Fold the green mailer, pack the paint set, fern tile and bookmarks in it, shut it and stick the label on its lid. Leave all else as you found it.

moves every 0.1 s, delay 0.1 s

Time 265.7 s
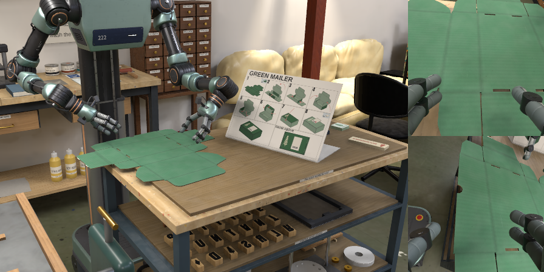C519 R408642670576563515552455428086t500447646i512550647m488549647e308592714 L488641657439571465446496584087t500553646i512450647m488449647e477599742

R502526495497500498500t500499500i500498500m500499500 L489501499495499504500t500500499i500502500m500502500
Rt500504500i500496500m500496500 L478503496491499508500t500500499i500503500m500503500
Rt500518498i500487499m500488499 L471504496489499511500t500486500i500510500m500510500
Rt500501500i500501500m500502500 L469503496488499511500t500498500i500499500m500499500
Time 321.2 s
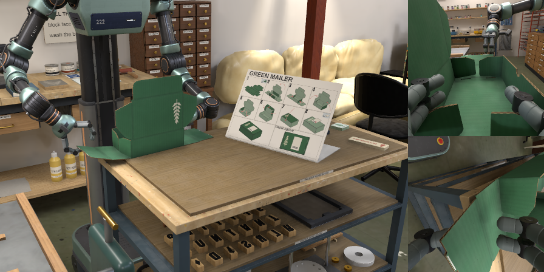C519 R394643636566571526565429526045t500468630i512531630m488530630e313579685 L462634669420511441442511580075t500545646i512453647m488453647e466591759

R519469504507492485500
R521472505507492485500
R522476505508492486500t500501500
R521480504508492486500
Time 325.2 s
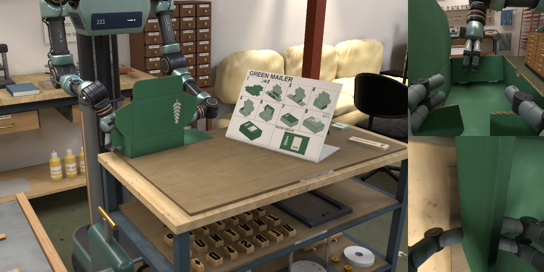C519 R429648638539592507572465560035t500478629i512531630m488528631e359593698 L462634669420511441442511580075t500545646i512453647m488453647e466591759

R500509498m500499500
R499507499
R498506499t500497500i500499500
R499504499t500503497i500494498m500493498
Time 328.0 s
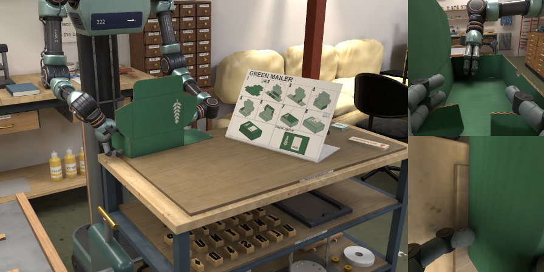C519 R428652637553582521562445557009t500490627i512517631m488516632e353592690 L462634669420511441442511581076t500546646i512453647m488453647e466591759

R499496499502499495500
R499495500498499493500
R498494500491499491500
R498494500485500490500
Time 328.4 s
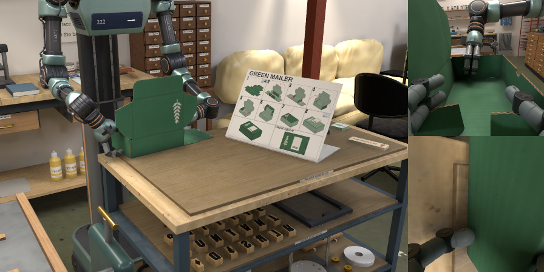C519 R428651637557580519559444558009t500490627i512517631m488516633e351592690 L462634669420511441442511581076t500546646i512453647m488454647e466591759

R499496501481501491500m500482487
R499499501485501493500
R500503500t500514492i500485490m500482485
R500506500
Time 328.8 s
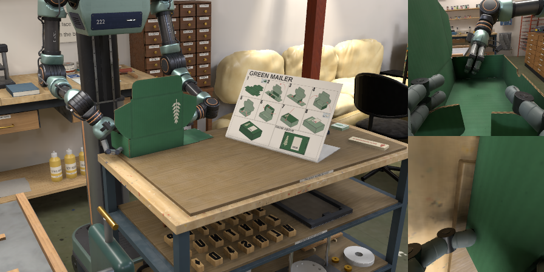C519 R427650637562578503557452567008t500491625i512517631m488515633e346592699 L462634669420511441442511581076t500546646i512453647m488454647e466591759

R500508500
R500508500t500513494
hold
hold
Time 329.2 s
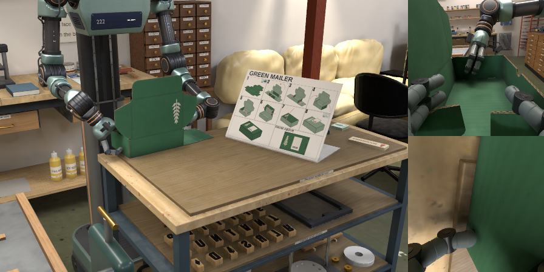C519 R427650636562578503557452566007t500492624i512518630m488515633e346592698 L462634670420511441442511581075t500545646i512453647m488454647e466591759

hold
R501507501t500512495m500482484 L502510504 B500498500
R504507503 L505510506 B500496500
R506507504 L507510507 B499493500
R508507505t500512497m500481484 L509510507 B499490500
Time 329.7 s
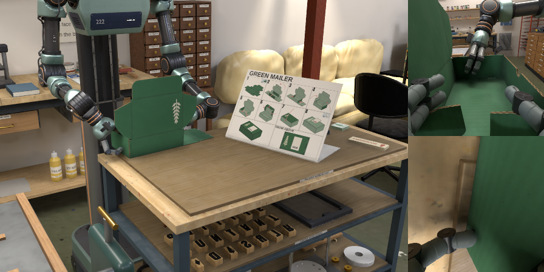C519 R427651636562578503557452566007t500492624i512518630m488515633e346593698 L462634670420511441442511581075t500545646i512453647m488454647e466591759

R510507506 L511510509 B498488501
R511508506 L512510510 B498487501
R512508507 L512510510 B498486501
R513507508t500513493m500483487 L513510510 B499485500
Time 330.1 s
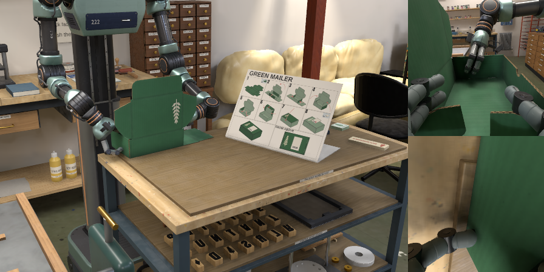C519 R427650636562578503557452566007t500492625i512518630m488515633e346593698 L462634670420511441442511580075t500545646i512453647m488454647e464591758

R513507508 L514510510 B499484500
R513507507 L514510510 B498484500
R511507506 L513510509 B498485501
R510507506 L512510509 B498487500
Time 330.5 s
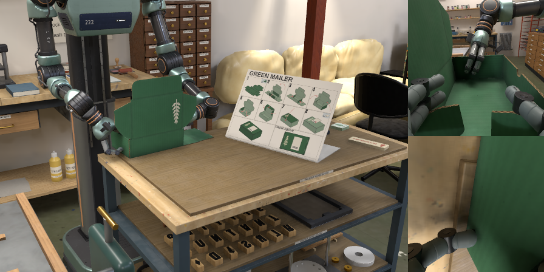C519 R427651636562578503557452566007t500492625i512518630m488516633e346593698 L462634669420511441441511580076t500546646i512453647m488453647e462590756

R508507505 L510510508 B499488500
R507507504 L508510507 B499490500
R504507503 L506510506 B499493500
R502507501 L504510505 B499496500
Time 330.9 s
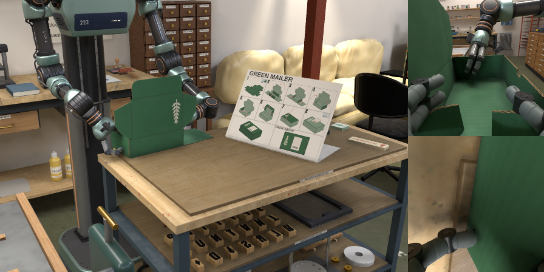C519 R427651636562578503557452566007t500492625i512518630m488516633e345593698 L461634669420511440441511580077t500546646i512453647m488453647e461589754

hold
L500510503501500502500
hold
hold
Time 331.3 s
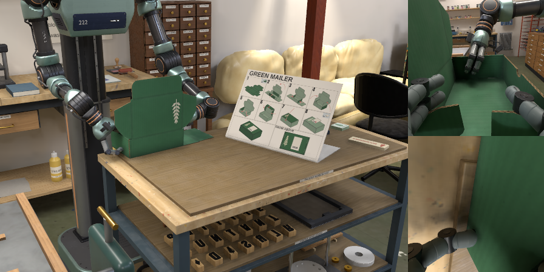C519 R427651636562579503558452566007t500492625i512518630m488516633e345593698 L462634669420511441442511580076t500546646i512453647m488453647e461589753

R500501498500500500500 L500500498500500500500
R501500498t500507497i500491496m500490494 L503494501499501497500t500493499i500514493m500516490
R501498499t500499500i500501500m500499500 L508485505497502493500t500480497i500522492m500524488
R499496501t500498500i500502500m500501500 L511480511495504489500t500468493i500527490m500527487
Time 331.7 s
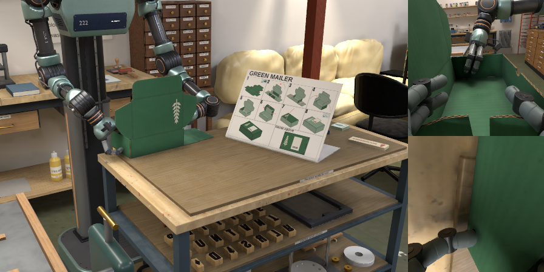C519 R428651636560580503559453566008t500492625i512518631m488516633e347593697 L463633669420514441443513581064t500543646i512461644m488463642e461589755

R498496502t500497500i500503499m500503499 L512483515494505485500t500470491i500520491m500518490
R497494502t500496500i500504499m500504499 L511490514495505486500t500517501i500488499m500492497
R498495501t500489502i500508500m500510499 L505495507t500521498i500489494m500488498
Rt500481504i500515506m500515498 L501499502t500514492
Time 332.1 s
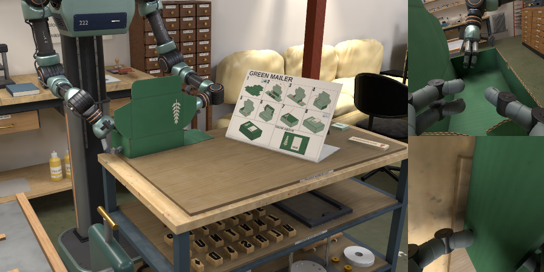C519 R427648636562579503558452566016t500488625i512522630m488520633e345593698 L468628675420525445452528583035t500527643i512474637m488477632e463589762

Rt500479510i500517515m500520509 Lt500500488i500498495
Rt500477517i500521514m500519513 Lt500498491
Rt500480515i500512508 Lt500496498i500505498m500504498
R499499501i500507503m500508506 L499499501t500503502i500500499m500499500
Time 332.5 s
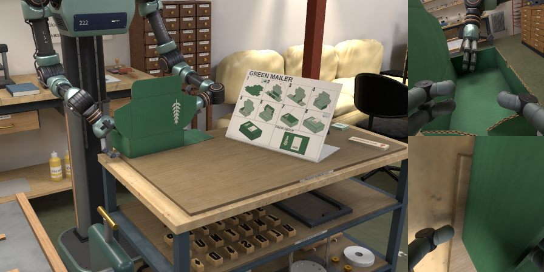C519 R428648636562579503558452566065t500462640i512545645m488543643e345593698 L468628674420525445452528583045t500532630i512469631m488470631e463588762

R499499502t500494503 L498499502t500500499i500501500m500501500
R498501503i500501501m500502501 L497498502i500498501m500498501
R495490503t500496499 L501497506498502495500
R491471503t500495500 L509495511496504488500
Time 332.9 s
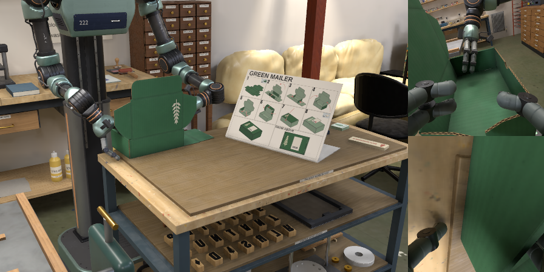C519 R427648636562579503558452567077t500454645i512549646m488548647e345593699 L468627675420525445452529583044t500532630i512471630m488471631e463588763

R490460502505502500500t500497500 L513494515495505484500i500499500
R491464503514504501500t500499500 L514494516494506483500
R494473503521506502500 L512496516494506482500
R497481501524507502500t500501500 L511498516494506482500
